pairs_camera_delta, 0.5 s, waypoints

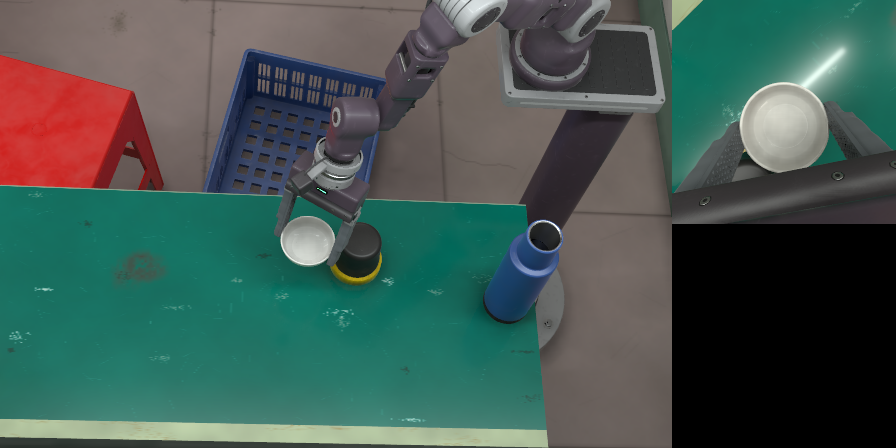R -43 27 1706, -26 69 68, -87 -48 15, 83. Camera 1658, 9 -44 -89

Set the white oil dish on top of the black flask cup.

position x=+84 y=-16 z=+20 rotation rx=+0.6 ry=+0.3 rz=-0.1 grip=-10
